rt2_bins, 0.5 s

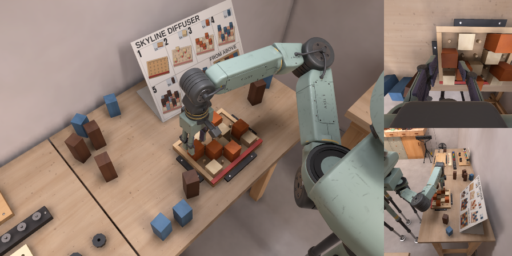R 568 131 962, 1 0 -100, 9 -100 0, 48. Base. Camera 168 457 1749, 46 -36 -81, -62 -79 0

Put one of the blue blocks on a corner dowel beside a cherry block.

0 75 187 152 128 129 122 140 128 128 128
